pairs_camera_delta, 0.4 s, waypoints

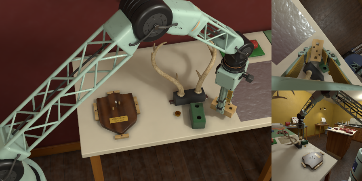R 383 60 1586, 3 66 75, -60 62 -52, 47. Camera 1312, -2 -66 -75

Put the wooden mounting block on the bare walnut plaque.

position x=-160 y=-19 z=-26 rotation rx=-0.6 ry=-11.0 rz=-12.0 grip=-10
